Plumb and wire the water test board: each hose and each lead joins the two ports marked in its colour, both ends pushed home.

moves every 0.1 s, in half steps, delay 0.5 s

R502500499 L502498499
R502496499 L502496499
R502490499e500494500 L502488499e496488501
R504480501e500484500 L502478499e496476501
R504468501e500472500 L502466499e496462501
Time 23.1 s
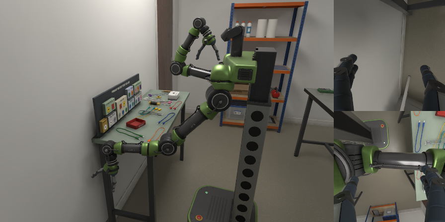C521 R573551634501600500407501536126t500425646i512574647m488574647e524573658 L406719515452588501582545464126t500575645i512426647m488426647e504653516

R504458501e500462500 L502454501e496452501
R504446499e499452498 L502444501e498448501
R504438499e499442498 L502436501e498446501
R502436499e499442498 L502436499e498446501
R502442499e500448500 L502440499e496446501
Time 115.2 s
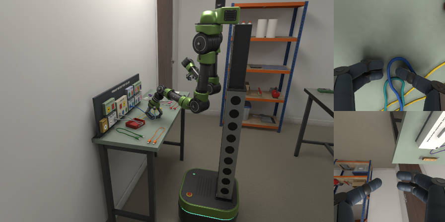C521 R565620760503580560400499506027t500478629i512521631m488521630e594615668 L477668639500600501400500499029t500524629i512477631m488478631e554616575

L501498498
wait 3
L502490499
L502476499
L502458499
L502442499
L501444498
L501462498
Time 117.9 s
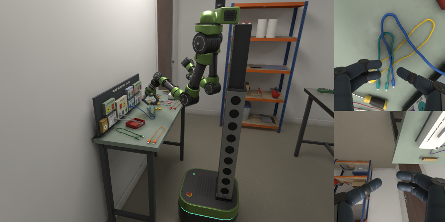C521 R564620760503580560400499506027t500478629i512521631m488521630e594615668 L468649663498600502401499490027t500522629i512478630m488478630e538610596

hold
hold
hold
hold
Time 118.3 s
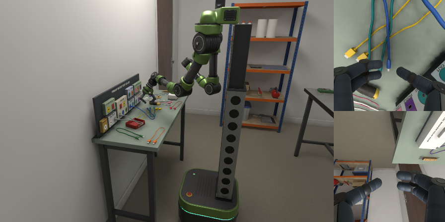C521 R565621760503580560400499506027t500478629i512521631m488521630e594615668 L461655684497600503402497481026t500522630i512479630m488479630e529600614

hold
L497516497501494502500t500499500
L493534498501488502500t500497498i500502499m500502499
L493542498t500499500i500501500m500501500
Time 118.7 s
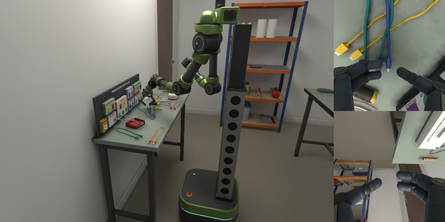C521 R565620760503580560400499506027t500478629i512521631m488521630e594615668 L461659685496600503402497481026t500522629i512479630m488479630e528599615

L498538499t500497499i500502499m500502499
L499524498t500495498i500504499m500504499
L499514496t500500501i500500501m500500501
L483506493t500499500i500502500m500501501
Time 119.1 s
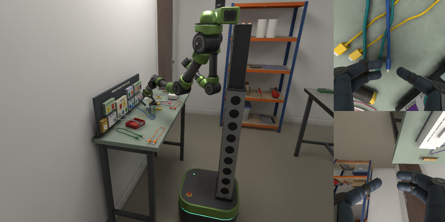C521 R565620760503580560400499506027t500478629i512521631m488521630e594615668 L460661685496600503403496478025t500521629i512480630m488479630e528599615

L467504487t500496499i500503499m500503500
L460504485t500501501i500500501m500500502
L465502488i500499501m500499502
L481508491m500498503
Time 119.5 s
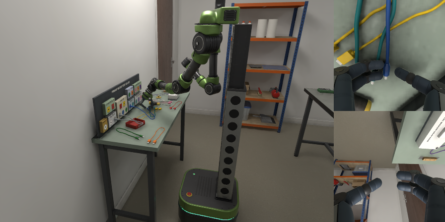C521 R565620760503580560400499506027t500478629i512521631m488521630e594615668 L459666685495600503403496476018t500517628i512482630m488483629e527598616

L493514496
L499514498
L501508498m500499500
hold
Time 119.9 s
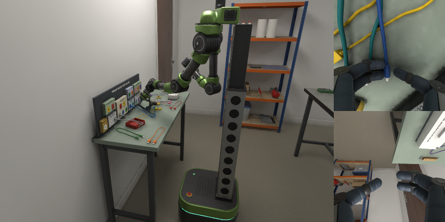C521 R565620760503580560400499506027t500478629i512521631m488521630e594615668 L454667683496600503403497476018t500518629i512483630m488483630e523596617

L501506498500498500500m500499500
Li500499501
hold
Lt500501501
